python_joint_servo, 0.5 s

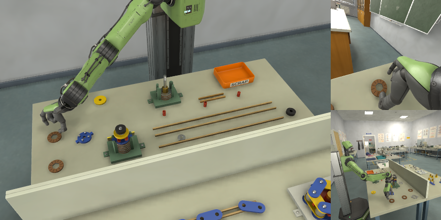R joints 38 55 51 -99 112, 401 -731 844, 17 -24 -95, -82 -57 -1, 37, tips 15 11 113, 15 83 114, 7 43 74, -10 40 66. Torso joints 587. Base. Camera 1289 -627 1749, -64 27 -72, 40 92 -1
arm.servo_j([0.668, 0.955, 0.883, -1.734, 1.951])
arm.gripper.move(0.037)
arm.move_thumb(0.015, 0.011, 0.113)
arm.move_index(0.015, 0.083, 0.114)
arm.move_middle(0.007, 0.043, 0.074)
arm.move_ring(-0.010, 0.040, 0.066)
torso.move(0.587)
base.move(0.000, 0.000, 0.000)

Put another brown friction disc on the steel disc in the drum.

arm.servo_j([0.643, 0.955, 0.897, -1.724, 1.985])
arm.gripper.move(0.036)
